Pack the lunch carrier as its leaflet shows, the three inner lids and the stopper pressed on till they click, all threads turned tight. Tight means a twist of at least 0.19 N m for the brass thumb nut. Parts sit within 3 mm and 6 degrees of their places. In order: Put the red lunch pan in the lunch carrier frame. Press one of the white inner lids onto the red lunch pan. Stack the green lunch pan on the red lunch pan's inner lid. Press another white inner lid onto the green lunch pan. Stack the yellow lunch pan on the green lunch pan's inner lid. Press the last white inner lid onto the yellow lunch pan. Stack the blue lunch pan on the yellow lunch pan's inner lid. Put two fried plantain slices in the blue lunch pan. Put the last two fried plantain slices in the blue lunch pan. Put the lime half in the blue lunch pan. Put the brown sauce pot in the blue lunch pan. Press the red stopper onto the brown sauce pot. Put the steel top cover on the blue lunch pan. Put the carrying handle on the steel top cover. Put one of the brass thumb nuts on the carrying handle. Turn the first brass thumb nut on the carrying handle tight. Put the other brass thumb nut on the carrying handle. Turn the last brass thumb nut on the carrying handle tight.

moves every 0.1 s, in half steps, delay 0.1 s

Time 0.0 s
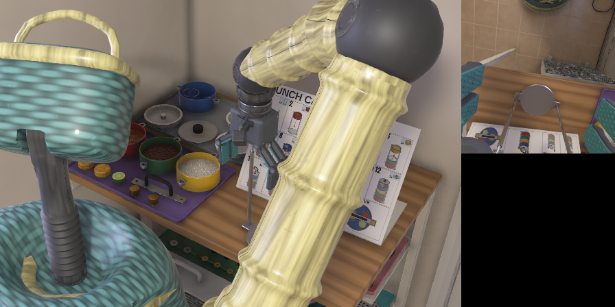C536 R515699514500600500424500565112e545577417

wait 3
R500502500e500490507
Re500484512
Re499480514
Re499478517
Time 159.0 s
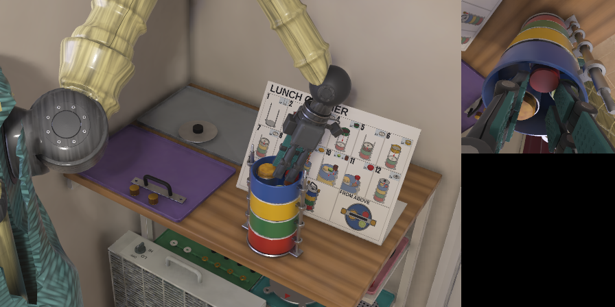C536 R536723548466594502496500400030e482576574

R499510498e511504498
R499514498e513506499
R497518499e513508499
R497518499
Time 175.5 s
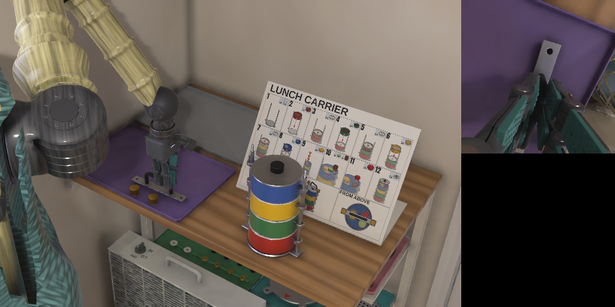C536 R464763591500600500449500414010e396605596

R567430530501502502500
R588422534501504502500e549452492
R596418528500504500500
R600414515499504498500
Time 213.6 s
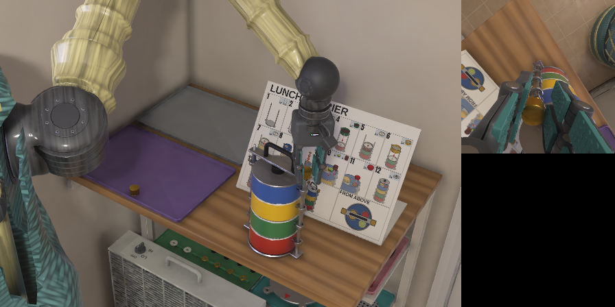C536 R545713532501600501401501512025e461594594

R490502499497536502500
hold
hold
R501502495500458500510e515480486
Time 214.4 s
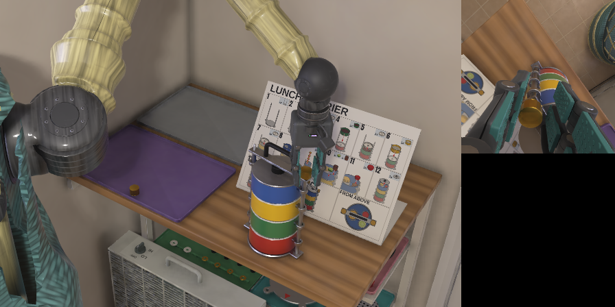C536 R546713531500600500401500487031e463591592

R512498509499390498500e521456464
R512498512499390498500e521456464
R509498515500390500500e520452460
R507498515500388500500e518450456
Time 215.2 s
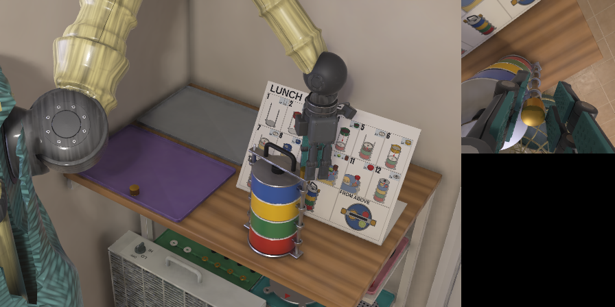C536 R550713537500600500524500403031e472570573

R499500498500510500500e497506507
R504500488500584500500e480544549
R503500482500614500500e479558562
R499502479500618500500e479560559
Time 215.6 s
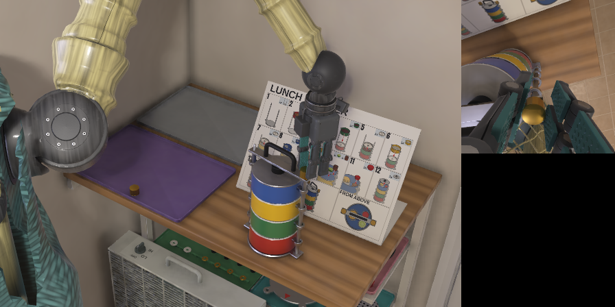C536 R549713537500600500529500404025e472569573

R497502479500618500500e479560555
R492502479498616501500e479558550
R489502481498614501500
R485502483498614501500
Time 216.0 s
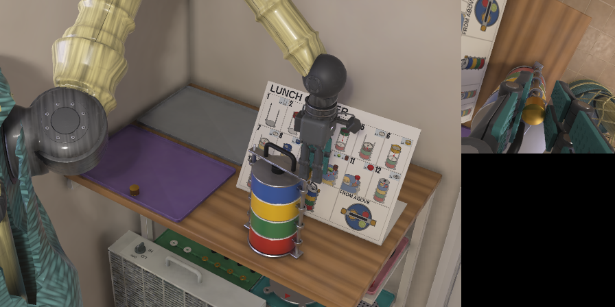C536 R549713533500600501437501422025e467583586

R483502487498612501500
R480502491498608501500e477544532
R480502493499606503500
R479502496499604503510
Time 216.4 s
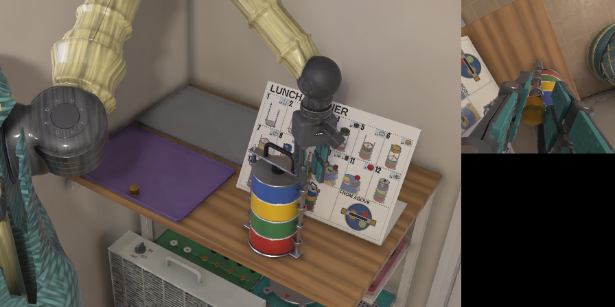C536 R546713532501600500401501483025e463590591

R488502496498550501505
R501502495498468501500
R512498497500416500500
R518498499500398500500e525460471
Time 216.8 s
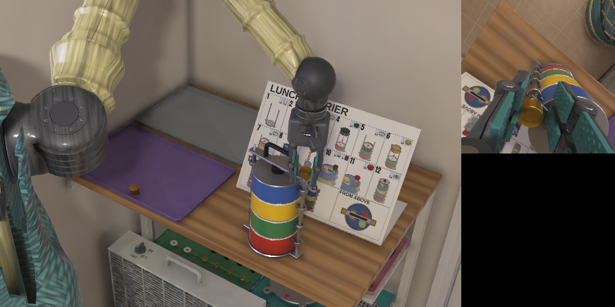C536 R544713531500600500401500513030e461594594

R516498504499394498500e524458469
R512498509499390498500e521458469
R510498513499388498500e519456465
R510498513499388498500e519454461
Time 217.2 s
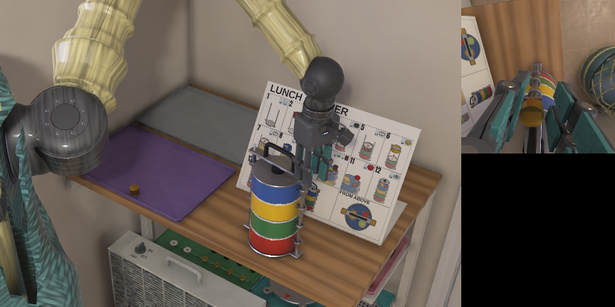C536 R548713532500600500421500439030e466585588

R508498514499388498500e517452459
R503498517500388500500e517450455
R498498520500384500500e518446448
R495498519499382498500e519444442
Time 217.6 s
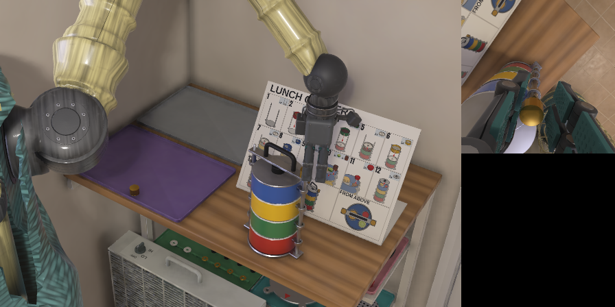C536 R550713535500600500494500400030e470575579

R493496516499392498485e519446442
R498498504500466500500e506482483
R502500492502550499500
R503500486500592500500
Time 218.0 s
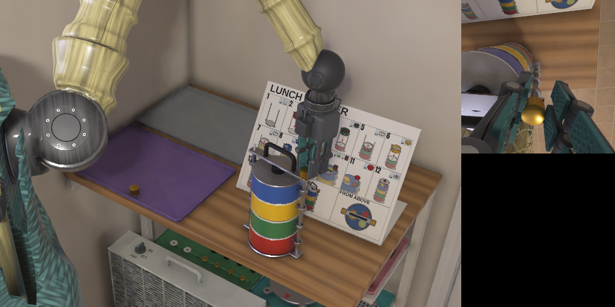C536 R549713538500600500554500416024e473566569

R501500483501600502500
R499500482500602500500e484550547
R496500481500602500500e484548543
R493500481500600500500e484548543
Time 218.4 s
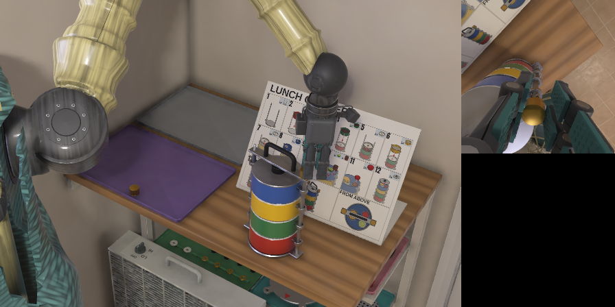C536 R550713535500600501478501403024e469578582

R490500483498600501500e483548538
R488500484498600501500
R486500488498596501500
R488500491498564501500
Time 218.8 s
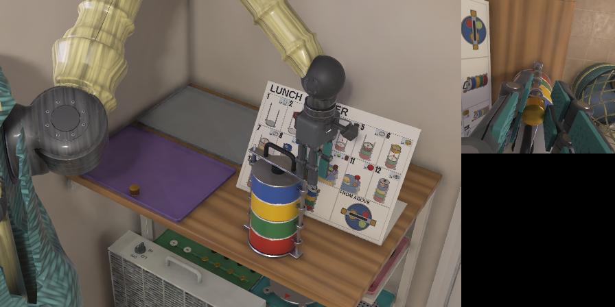C536 R548713532500600501418501443024e465587589

R494500494498526501500
hold
hold
R489502493500546500500
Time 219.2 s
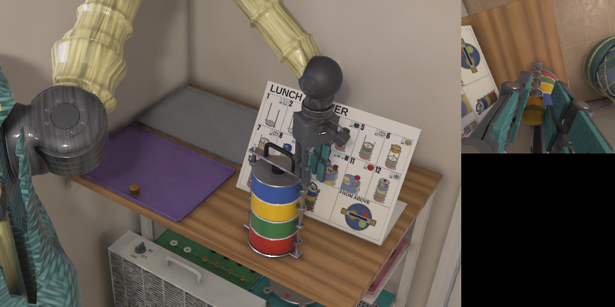C536 R547713532500600500409500459024e464589590

R481502492501590502500
R478502495501606502500e477538528
R480500498499600503500e478536525
R486500499499564503500e486524515
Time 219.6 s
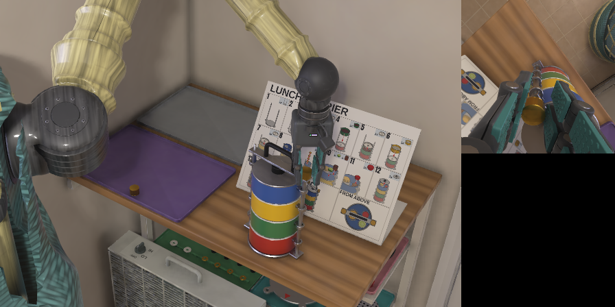C536 R544713531501600500402501518025e460596595

R493500500500526500500e494508506
hold
hold
R496500498498502501510
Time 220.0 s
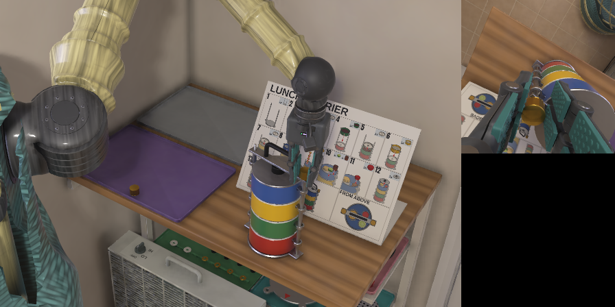C536 R544713531501600500407501536025e459596596

R496500498498502501505
hold
hold
hold
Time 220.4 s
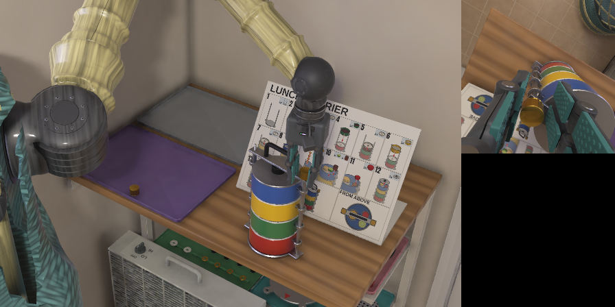C536 R543713531500600499407500537030e459597596

hold
R498486501
R498474501
R497470499
R497474499
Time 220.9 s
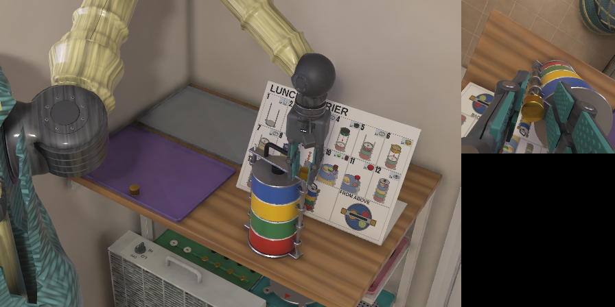C536 R543710532500600499407500537030e457596596

R499484498
hold
hold
hold
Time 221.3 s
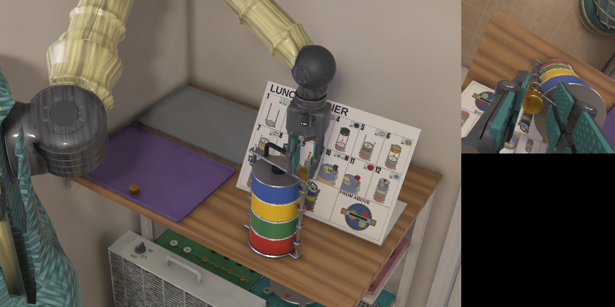C536 R543707531500600499407500537030e456595596

hold
Re508466479
Re517440462
Re518434456
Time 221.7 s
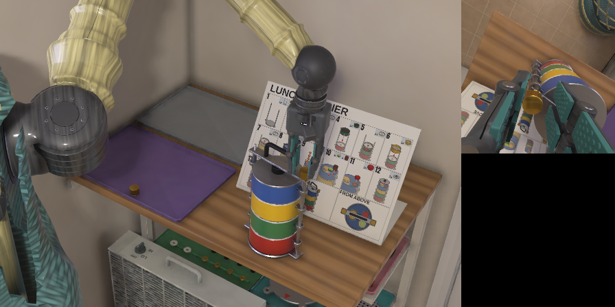C536 R543707532500600499407500537030e457592594

Re517438455
R498498501e518440452
Re518442452
Re520446451
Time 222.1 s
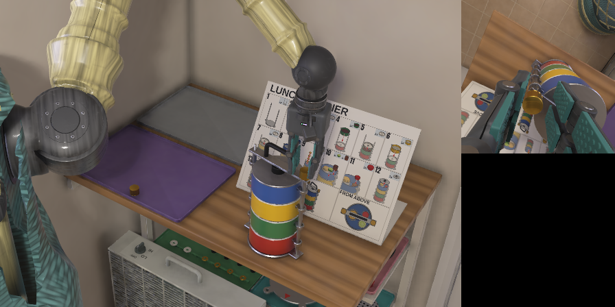C536 R543707531500600499407500537030e461578584

Re521448450
R500498500e521452450
Re520454448
Re522458447
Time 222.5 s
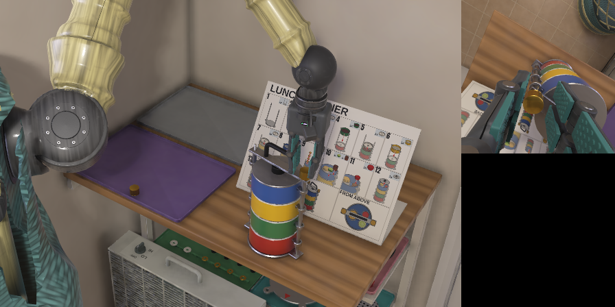C536 R543707532500600499407500536030e466564570

R499498498e521460450
Re521464450
Re521466450
Re520468451
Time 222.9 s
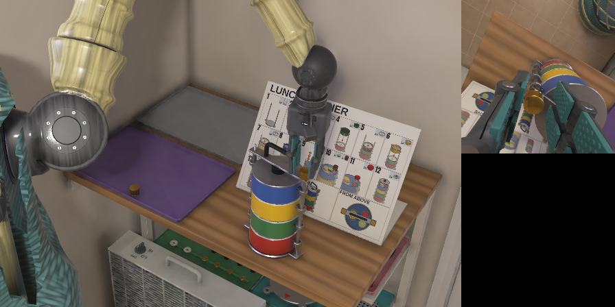C536 R543707531500600499407500536030e470558562

R500498500502500499500e517476459
Re510488478
hold
hold
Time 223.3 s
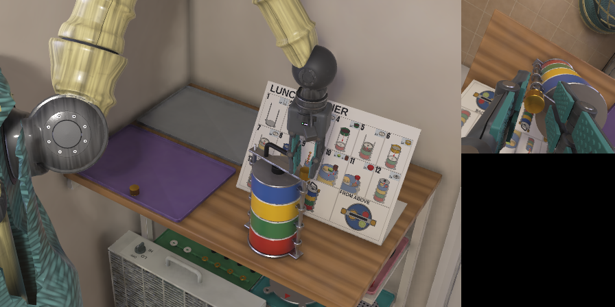C536 R543707531500600500407500536030e474553554

R492478502e476494503
R485458507e450486507
R462448518e420482511
R434452535e399484514
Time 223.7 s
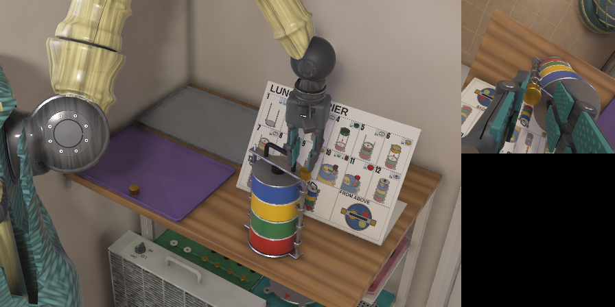C536 R542702533500600500407500537030e468551554

R410470552e389488517
R394492561498498501504e387496519
R389514564e398502517
R389528564501500502507
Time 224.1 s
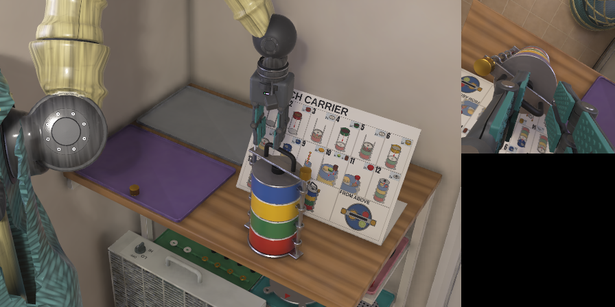C536 R519698546501600499407501536034e439549559

R389536564
R390542561501498502503e427514511
R393548562e438514509
R394552561502498503504e444518512
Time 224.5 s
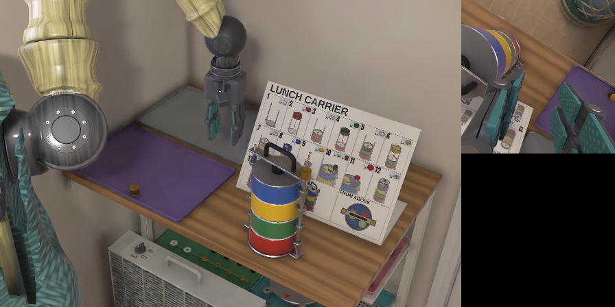C536 R498705558501600499406501535041e425552562

R396556560e449522516
R398560559501500502503e454526521
R399564558e459530525
R401568557504498502503e461536528
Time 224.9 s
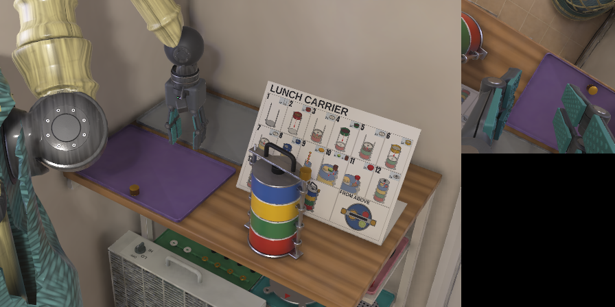C536 R476718571501600499406501535049e411558566

R404572558504498502500e466540532
R407578556e470546536
R410584552e475554540
R417588548501498502500
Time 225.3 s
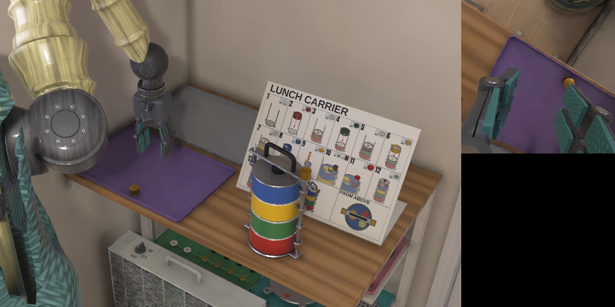C536 R456734583501600499406501534052e401568573

R431588541
R449586531
R469568519
R487548510
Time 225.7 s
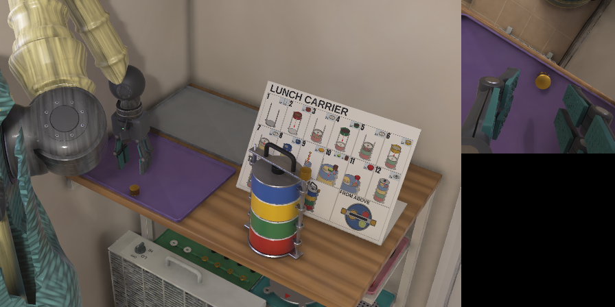C536 R443754590501600499406501533052e395585585

R496524505
R498506501
hold
hold
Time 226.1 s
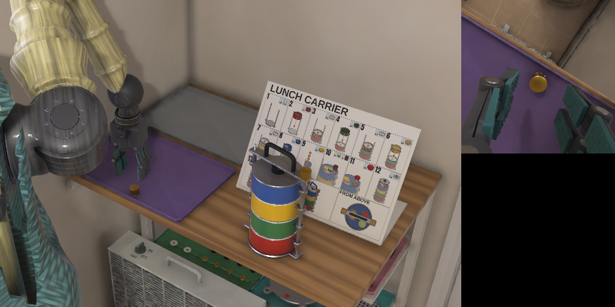C536 R442757591500600500406501533052e395588587

R504518514501500502490
R507536526501500502484
R507548526
R504550519e498552527
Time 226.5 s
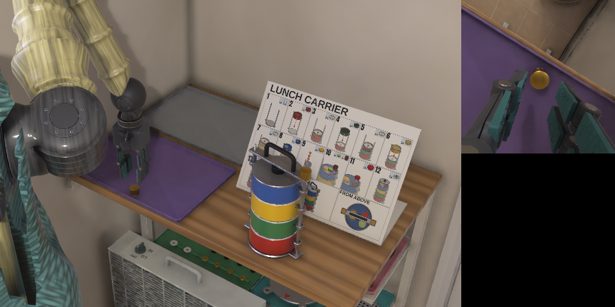C536 R443762595500600500406500533036e397592590

R503546510e491552524
R499538503e490544518
R500522500e492526510
hold
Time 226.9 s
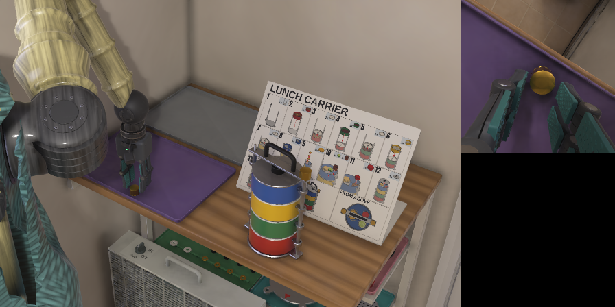C536 R444772596500600500406500533036e396604595

hold
R499498498500500500484
hold
hold
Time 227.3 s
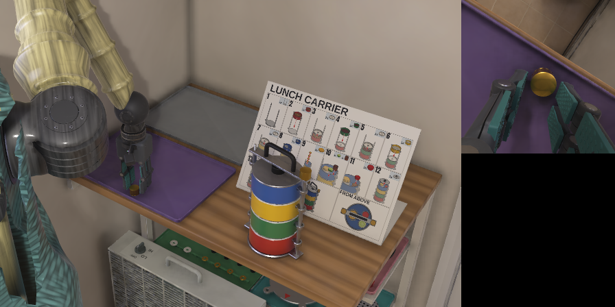C536 R444772596500600500406500533031e396604595

hold
hold
hold
R503480498500496500500
R510458494500488500500
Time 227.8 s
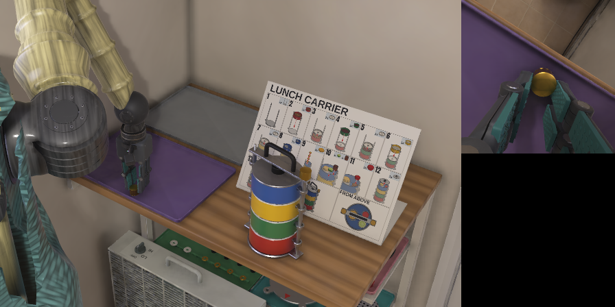C536 R444772596500600500406500533024e396603595

R526440482500470500500
R544430472500452500500
R557424463499438498500
R565424461499430498500e495462475
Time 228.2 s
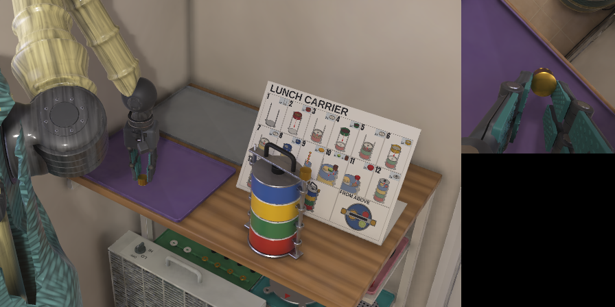C536 R451758592499600500400499506024e396594591

R569428459499428498500
R569432459499426498500
R569434459499426498500
R570436458499428498500
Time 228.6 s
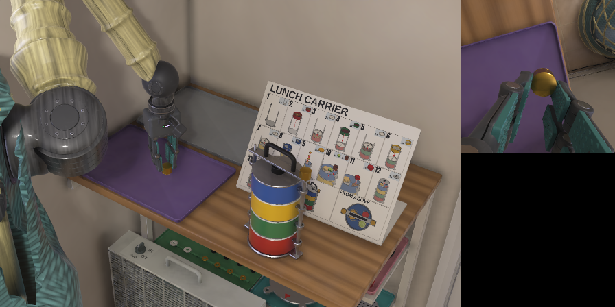C536 R465743583500600500412500453024e397586586

R569436459499428498500
R569438459499426498500
R567440460499426498500
R569442459499426498500
